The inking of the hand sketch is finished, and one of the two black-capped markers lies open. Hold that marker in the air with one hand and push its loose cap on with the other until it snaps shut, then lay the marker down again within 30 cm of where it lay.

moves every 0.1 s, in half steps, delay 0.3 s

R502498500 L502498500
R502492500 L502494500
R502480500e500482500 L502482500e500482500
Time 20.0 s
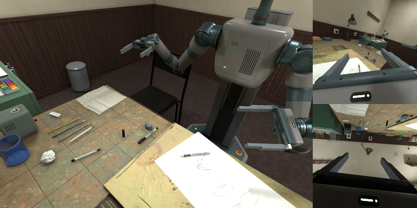C538 R466593485454507412588493453128e554647569 L582604357400507504501459591128e686665393

R504462501e502464500 L502464502e500464502
R504444501e500448500 L504444503e500448500
R504432501e495440503 L504432503e497442491
R502432500e493440503 L504432501e498442490
R502438500e496442501 L502438500e499444494
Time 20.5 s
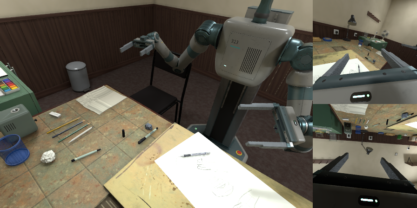C538 R466589485454507412588493453128e553645569 L581601357400507504501458591128e686662393

R502442500e500446500 L502442500e500446498
R504444503e500446500 L502444500e502446500
R504448503e504448499 L502448500e501448504
R502460500e511456494 L502462500e504452515
hold
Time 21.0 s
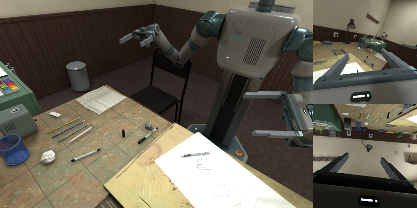C538 R466577485454507412588493453128e552632570 L582587357400507504501458591128e685650391

R502490500
hold
hold
R499502492503496505497 L489502504498500498500
R495510479507492509491 L474512508497502493491
